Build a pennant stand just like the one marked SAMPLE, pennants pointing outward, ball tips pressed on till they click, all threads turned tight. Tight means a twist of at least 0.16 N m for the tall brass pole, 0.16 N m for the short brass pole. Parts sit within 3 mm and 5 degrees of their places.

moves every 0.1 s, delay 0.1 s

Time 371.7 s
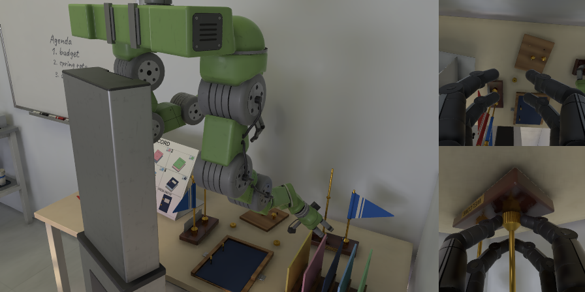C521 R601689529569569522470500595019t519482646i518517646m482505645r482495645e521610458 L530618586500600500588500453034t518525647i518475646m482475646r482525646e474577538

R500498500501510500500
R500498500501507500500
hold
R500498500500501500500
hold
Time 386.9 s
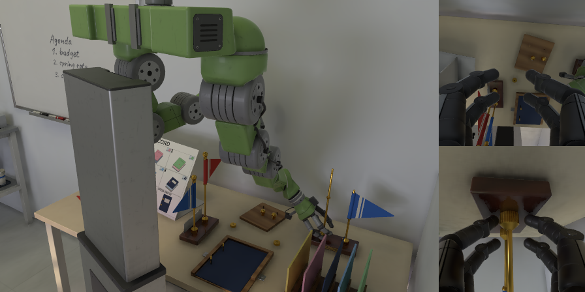C521 R602690529568569476534500594033t519476647i518525647m482525646r482475646e531602486 L531619586500600500588500453034t518525647i518475646m482475646r482525646e474577537

R499500497500475500500
R500500498500473500500
R500500498500473499500
R500500499500473499500
R500499499500477499500
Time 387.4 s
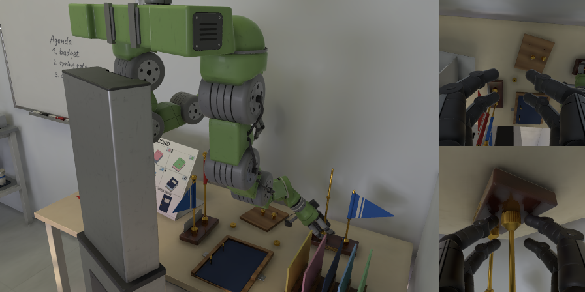C521 R602690529571570505493500600033t519476647i518525647m482525646r482475646e523612465 L530618586500600500588500453034t518525647i518475646m482475646r482525646e474577537

R499499499500482499500
R499499499501489499500
R500499500501495500500
hold
hold
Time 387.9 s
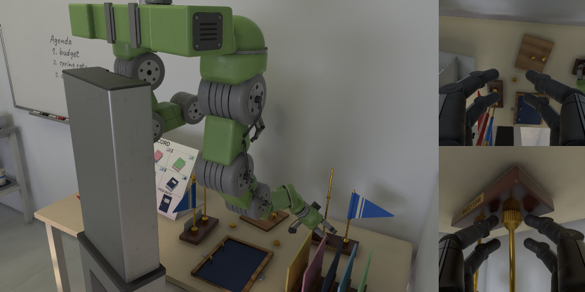C521 R602689530568569524467500594033t519476647i518525647m482525646r482475646e520614456 L531619586500600500588500453034t518525647i518475646m482475646r482525646e474577538

R499500499
hold
Rt500503500i500497500m500498500r500502500
Rt500505500i500494500m500495500r500504500
Rt500505500r500504500
Rt500505500i500494500m500495500r500504500
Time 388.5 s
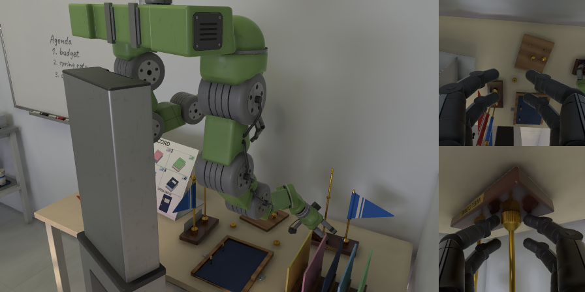C521 R602689530568569524466500594028t519478647i518522647m482523646r482477646e520614456 L531619586500600500588500453034t518525647i518475646m482475646r482525646e474577538

Rt499500500i500494500m500495500r500504500
Ri500499499m500495500r500504500
Rm500495500r500504500
Ri500500499m500495500r500504500
Rt501501500m500495500r500504500
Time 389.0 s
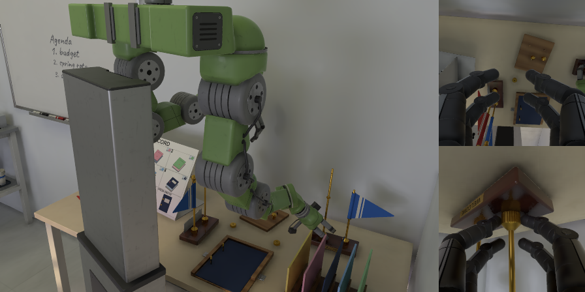C521 R602690530568569524466500594024t518479647i518519647m482516646r482483646e520614456 L531619586500600500588500453034t518525647i518475646m482475646r482525646e474577538

Rm500495500r500504500
Rm500495500r500504500
Rm500495500r500504500
Rm500495500r500504500
Rm500495500r500505500
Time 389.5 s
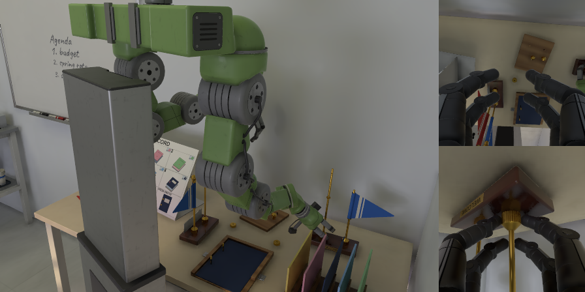C521 R602689530568569524466500594024t519480647i518520647m482509647r482488646e520614456 L531619586500600500588500453034t518525647i518475646m482475646r482525646e474577538

Rr500505500
Rr500505500
Rt500505498i500493498m500493497r500506497
Rt500512495i500484494m500484491r500515492
Rt500514495i500481493m500481490r500517491
Rm500482490r500517491
Ri500481492m500481490r500517491
Rt500513495r500518490
Rt500514495i500480492m500480489
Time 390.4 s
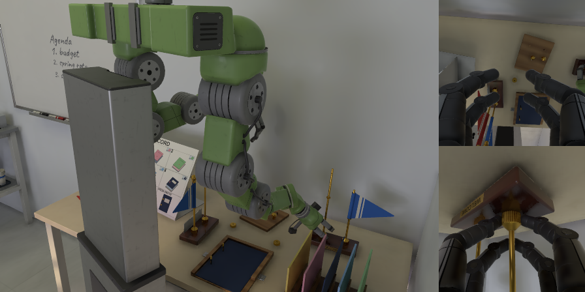C521 R602690530568569524467500594020t519482646i518518646m482504646r482494646e520614456 L531619586500600500588500453034t518525647i518475646m482475646r482525646e474577538

Rt500515494i500479491m500479488r500520489
Ri500478491
Ri500477490m500478487r500521488
Rt500516494m500477487
Rt500517493i500476489m500476486r500522487
Ri500475489r500523487
Ri500474488m500475485
Rt500518492i500473487m500474484r500524485
Rt500519492r500525485
Ri500472486m500473483
Rt500520491m500472482r500526484
Ri500471486r500527484
Rt500521491i500470485m500471481r500527483
Ri500469484r500528482
Rt499522490m500470480r500529482
R499499499500502500500i500468483m500469479r500530481
R499499499500504500500t500523489i500467482r500530480
R499499499500508500500i500466482m500468478r500531480
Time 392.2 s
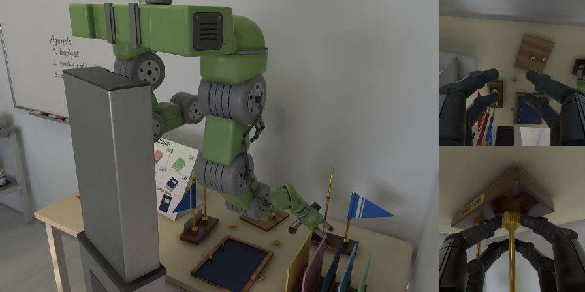C521 R602690530568569524467500595019t518482646i518517646m482504646r482494645e520614456 L531619586500600500588500453034t518525647i518475646m482475646r482525646e474577538

R499498500500510500500i500466481m500467477r500531479
R499498499500512500500t500524488i500465481r500532479
R499499499500511500500t500525488i500465480m500466476r500533478
R499499499500509500500m500466475r500533477
R499498499500507500500
